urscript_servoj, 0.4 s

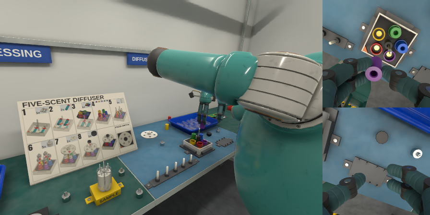R joints 93 75 -91 119 -86 72 -55, 389 -242 130, 0 0 -100, 45 -89 0, 28, tips 0 -23 145, 12 22 146, -12 22 147. L joints 101 27 -79 99 -84 88 26, 360 -44 167, -3 6 -100, 41 -91 -7, 12, tips 0 14 144, 12 -13 145, -12 -16 146. Torso joints 485. Base. Camera -69 571 436, 74 -61 -28, -62 -78 5
servoj([1.6164, 1.3119, -1.5853, 2.0846, -1.5077, 1.2539, -0.9514]) # right
rq_move(197) # right
set_thumb([0.000, -0.023, 0.145]) # right
set_index([0.012, 0.022, 0.146]) # right
set_middle([-0.012, 0.022, 0.147]) # right
servoj([1.7580, 0.4632, -1.3726, 1.7206, -1.4586, 1.5305, 0.4612]) # left
rq_move(230) # left
set_thumb([0.000, 0.014, 0.144]) # left
set_index([0.012, -0.013, 0.145]) # left
set_middle([-0.012, -0.016, 0.146]) # left
set_torso([0.485])
set_base([0.000, 0.000, 0.0000])

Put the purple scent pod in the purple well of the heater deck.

servoj([1.6167, 1.3135, -1.5848, 2.0862, -1.5079, 1.2534, -0.9512]) # right
set_middle([-0.012, 0.023, 0.147]) # right
servoj([1.6943, 0.3242, -1.4510, 1.6098, -1.5531, 1.4549, 0.5049]) # left
rq_move(255) # left
set_thumb([0.000, 0.004, 0.140]) # left
set_index([0.012, -0.007, 0.143]) # left
set_middle([-0.012, -0.005, 0.142]) # left
set_base([0.000, 0.000, -0.0001])
